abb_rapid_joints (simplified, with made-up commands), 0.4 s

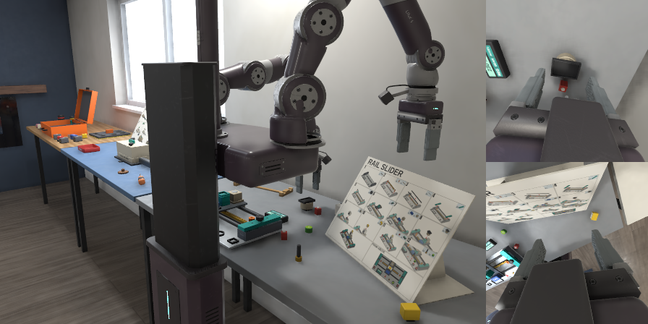R joints 34 14 2 132 0 32 -14, 301 -352 359, 0 0 -100, -35 -94 0, 81. L joints -1 77 -7 89 0 21 84, 508 178 89, 0 0 -100, 99 -14 0, 72. Torso joints 872. Base. Camera -589 -815 567, 60 76 -24, 79 -62 -1
T_ROB_R: MoveAbsJ [34.2,13.6,2.2,131.9,0.0,31.9,-13.8], v10, fine, tool0;
T_ROB_R: g_MoveTo 81.1;
T_ROB_L: MoveAbsJ [-1.3,77.2,-7.5,89.2,-0.3,20.8,83.7], v10, fine, tool0;
T_ROB_L: g_MoveTo 72.5;
Set_torso [872.4];
Set_base [0.0,0.0,0.0];

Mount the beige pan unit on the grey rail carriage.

T_ROB_R: MoveAbsJ [34.3,13.6,2.2,131.9,0.0,31.8,-13.8], v10, fine, tool0;
T_ROB_L: MoveAbsJ [-1.5,85.5,-6.4,81.6,-0.3,19.0,83.8], v150, fine, tool0;
Set_base [0.1,-0.2,0.0];
